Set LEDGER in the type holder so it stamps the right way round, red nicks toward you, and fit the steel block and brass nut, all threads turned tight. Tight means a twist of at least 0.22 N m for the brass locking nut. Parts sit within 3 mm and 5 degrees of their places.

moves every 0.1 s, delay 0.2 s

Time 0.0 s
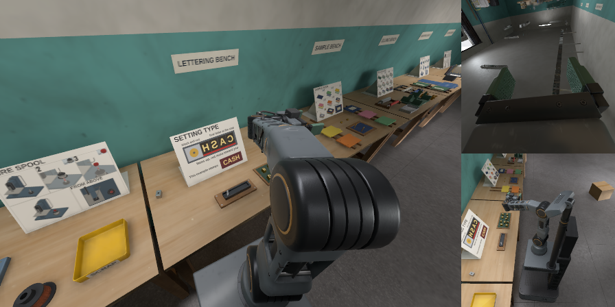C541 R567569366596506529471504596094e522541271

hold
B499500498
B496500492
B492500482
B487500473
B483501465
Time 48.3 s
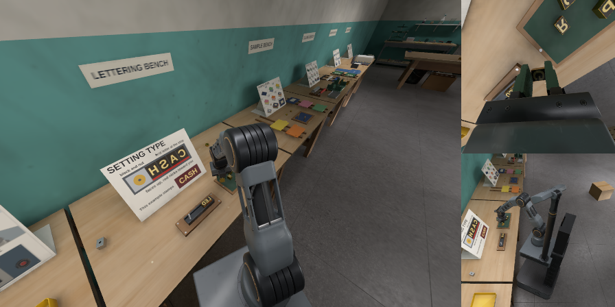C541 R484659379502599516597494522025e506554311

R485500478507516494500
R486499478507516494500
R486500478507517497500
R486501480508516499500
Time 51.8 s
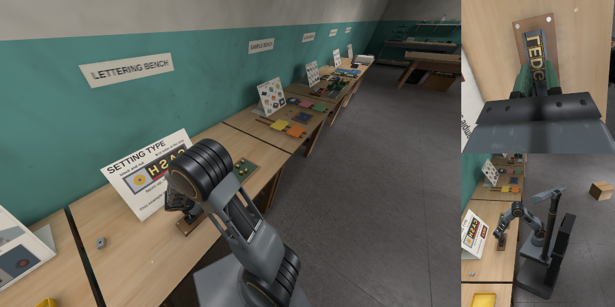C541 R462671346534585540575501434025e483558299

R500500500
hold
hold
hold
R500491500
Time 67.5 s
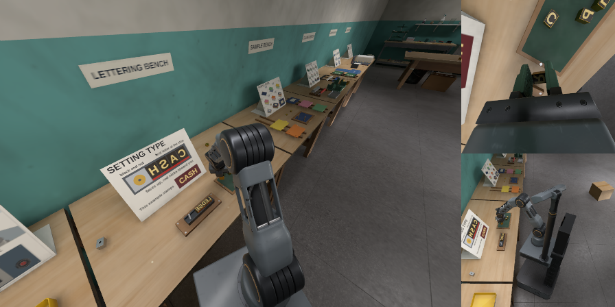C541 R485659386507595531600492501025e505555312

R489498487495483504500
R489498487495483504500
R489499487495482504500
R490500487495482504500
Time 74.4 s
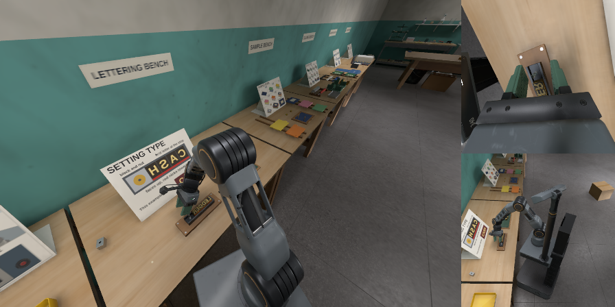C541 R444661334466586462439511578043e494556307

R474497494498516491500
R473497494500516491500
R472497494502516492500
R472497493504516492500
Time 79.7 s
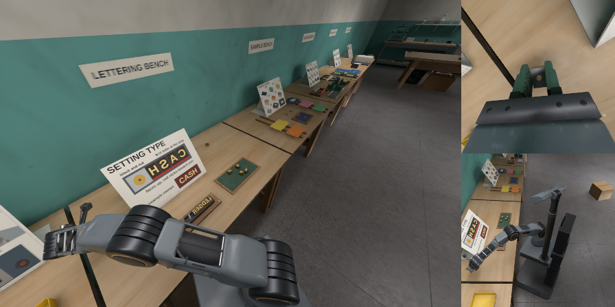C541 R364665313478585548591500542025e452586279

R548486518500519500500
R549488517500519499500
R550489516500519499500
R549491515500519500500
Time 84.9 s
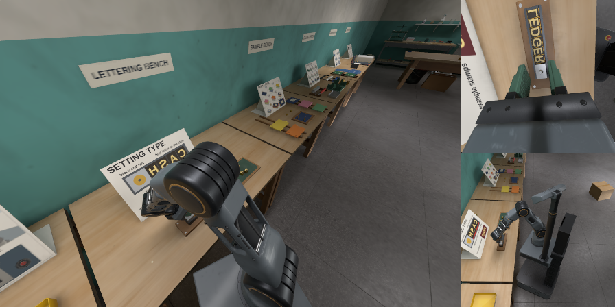C541 R452657335533585540575501434034e487551288

R500491500
hold
hold
hold
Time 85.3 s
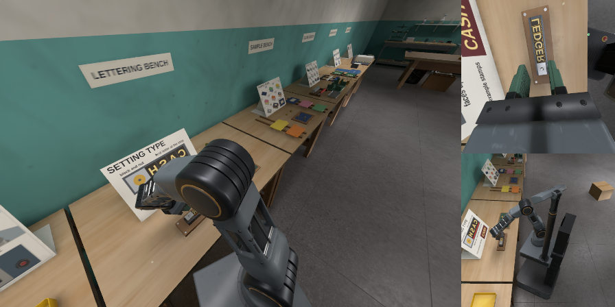C541 R452647335534585540575501434034e492549286

R500498500
R500491500e499492500
R500483500e499483500
R500477500e500478500
R500475500e501478499
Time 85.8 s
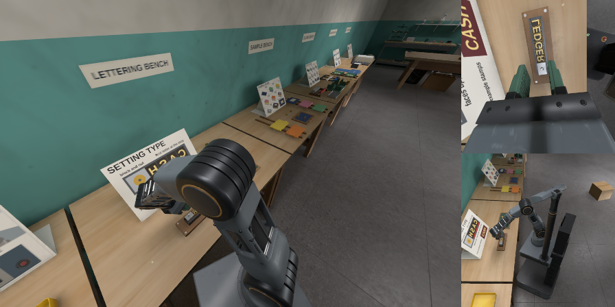C541 R452646335534585540575501434034e492548286

R500476500e501479499
R500481500e499481501
R500490501e496485502
hold
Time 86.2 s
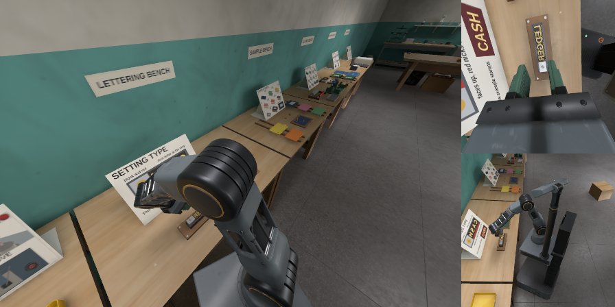C541 R452645335534585540575501434034e493548286

hold
hold
hold
hold
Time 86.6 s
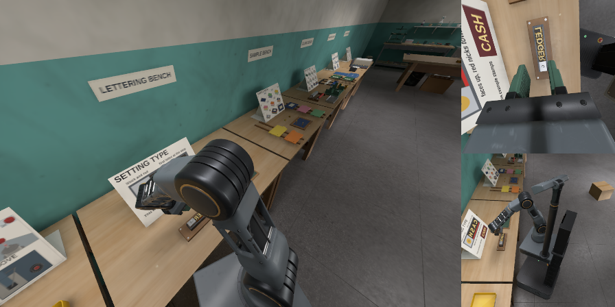C541 R452647335534585540575501434034e491549286

B500500498
B500500490
B500500479
B500500468
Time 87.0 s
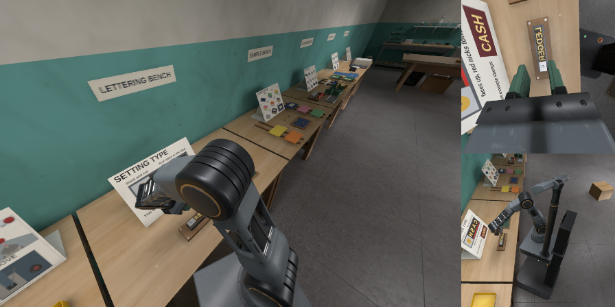C541 R452647335534585540575501434034e492549286

B500500458
R501500500500501500500 B500500450
B500500442
B500500436
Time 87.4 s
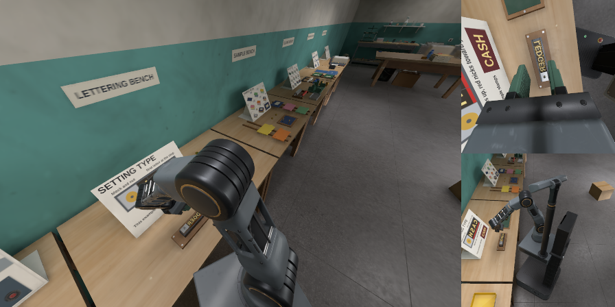C541 R452647335534585540575501434034e491549285

B500500430
R501499501 B500500426
B500500424
B500500422
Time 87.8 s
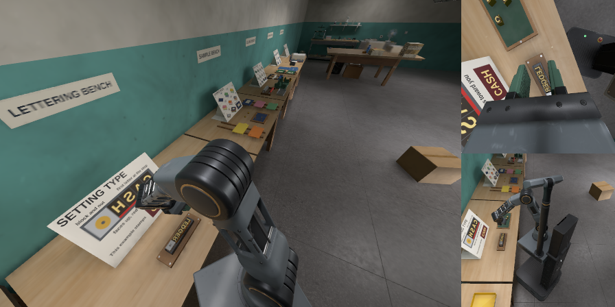C541 R452647335534585540575501433034e492549286

B500500423
R500500500 B500500423
B500500426
B500500432
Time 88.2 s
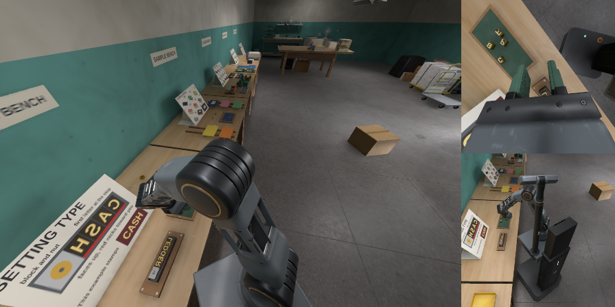C541 R452646335534585540575501433034e492549286

B500500439
B500500447
B500500455
R499500499 B500500464
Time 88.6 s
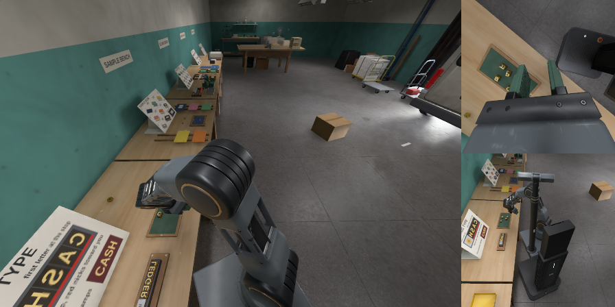C541 R452647335534585540575501433034e491549285

B500500473
B500500484
hold
hold
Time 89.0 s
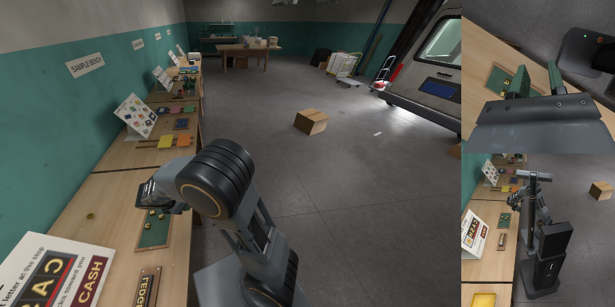C541 R452647335534585540575501433034e491549286

B500500500
B503500500
B511500499
B521500499
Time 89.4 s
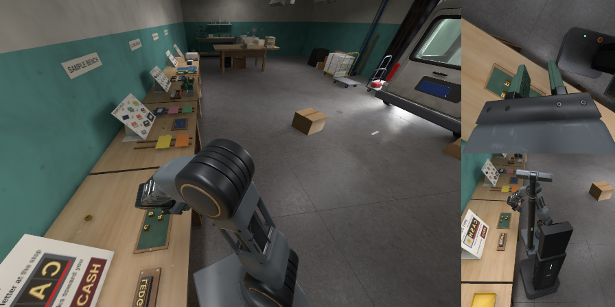C541 R452647335534585540575501433034e492549286

B532500499
B542500499
B549500499
B555500499
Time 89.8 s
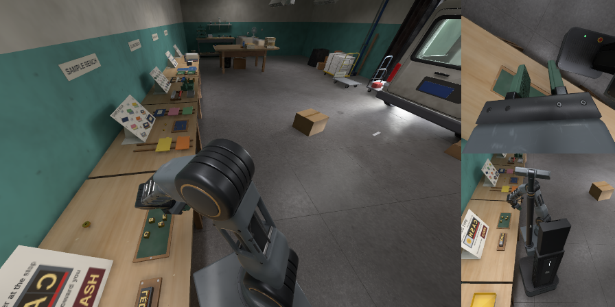C541 R452646335534585540575501433034e492549284

B560500498
B564500498
B566500498
B565500498
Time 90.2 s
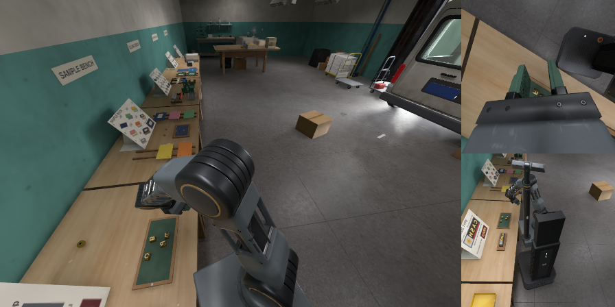C541 R452646335534585540575501433034e493549283

B564500498
B559500498
B553500498
B546500499
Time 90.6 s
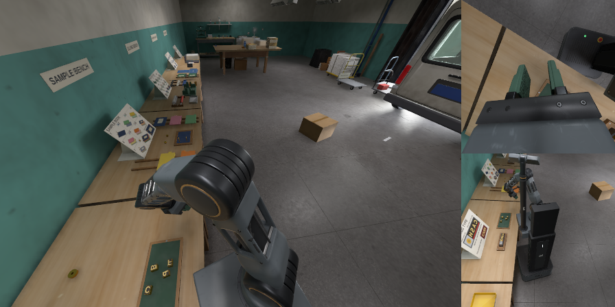C541 R452647335534585540575501433034e492549286

B538500499
B528500499
B517500499
hold
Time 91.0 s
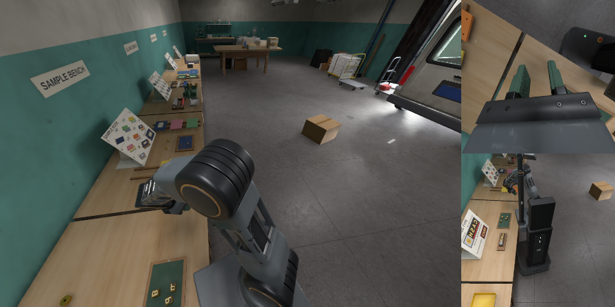C541 R452647335534585540575501433034e492549284

hold
hold
hold
hold
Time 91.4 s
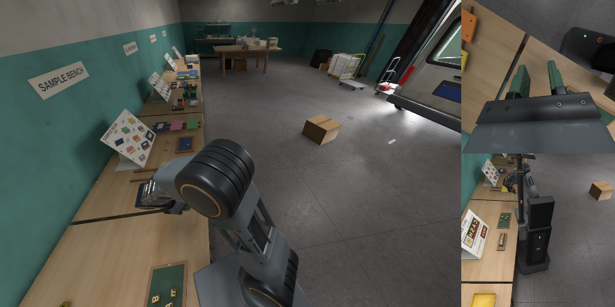C541 R452647335534585540575501433034e491549286

hold
hold
B500500504
B500500511
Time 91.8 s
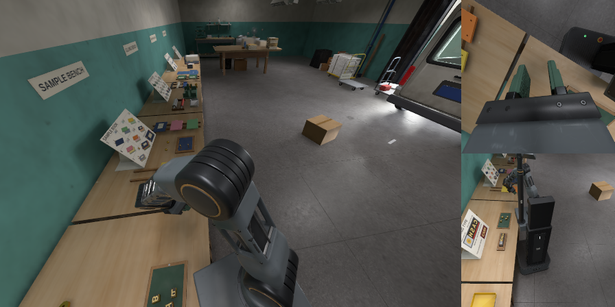C541 R452647335534585540575501433034e492549286

B500500519
B500500527
B500500534
B500500541
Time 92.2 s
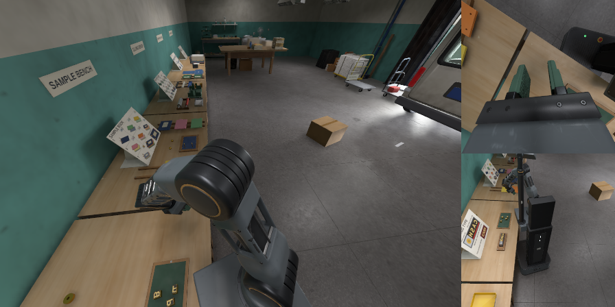C541 R452647335534585540575501433034e492549287

R499500499 B500500547
B500500553
B500500559
B500500564
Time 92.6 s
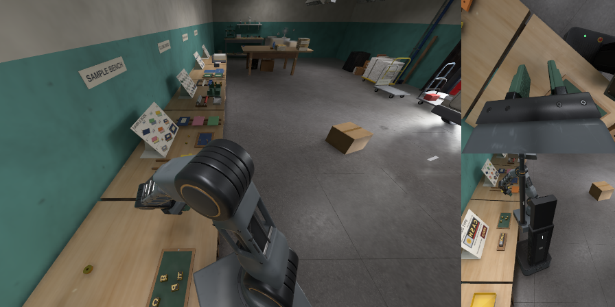C541 R451647335534585540575501433034e492549287

B500500569
B500500573
B500500576
B500500579
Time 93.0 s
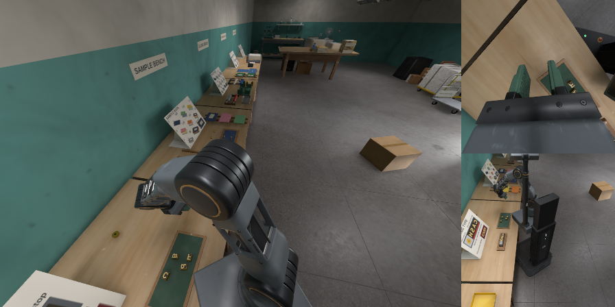C541 R451647335534585540575501433034e491549286

B500500580
B500500582
B500500583
B500500583
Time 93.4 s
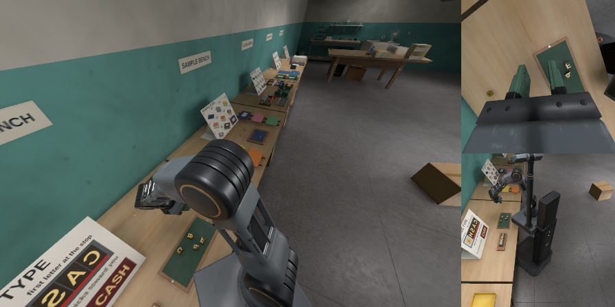C541 R451647335534585540575501433034e492549287

B500500582
B500500581
B500500578
B500500574
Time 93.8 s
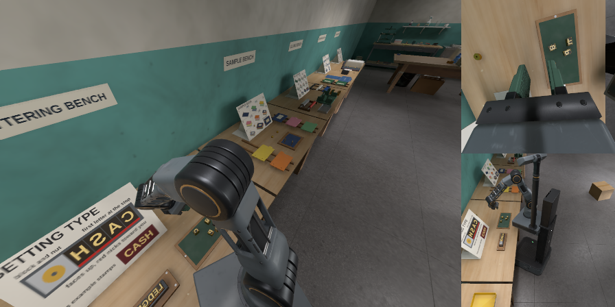C541 R451647335534585540575501433034e492549287

B500500570
B500500565
B500500559
B500500554
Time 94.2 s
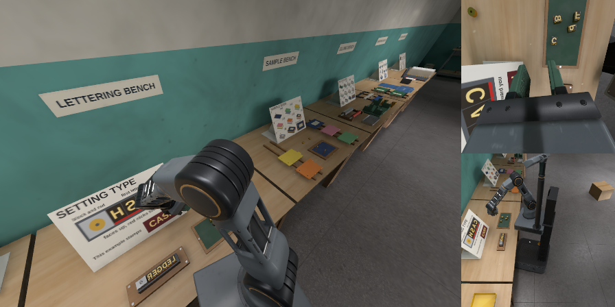C541 R451647335534585540575501433034e492549287

B500500548
B500500541
B500500535
B500500527
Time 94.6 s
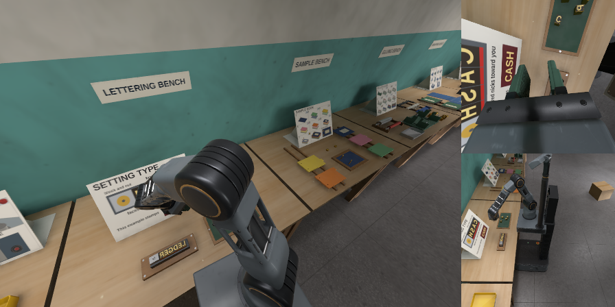C541 R451647335534585540575501433034e491549286

R501500501 B500500520
B500500512
hold
hold
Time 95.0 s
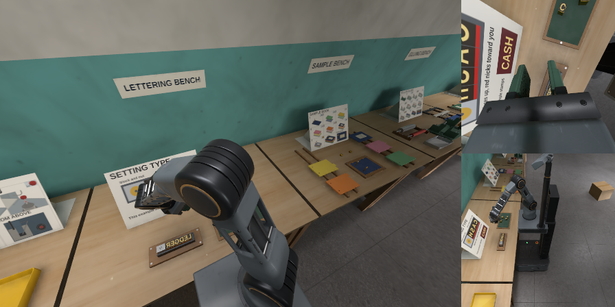C541 R452647335534585540575501433034e492549286

hold
R504498508498498499510 B500500500
R508497518496495497500
R511496527494493496500
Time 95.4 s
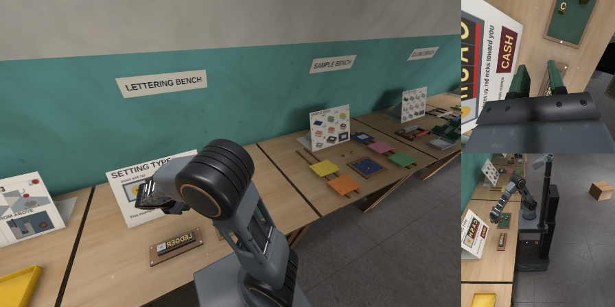C541 R452647335534585539575501434034e492549286

R514495533492491495500
R517495538490489494500
R520497542489487494500
R521499545491488497500
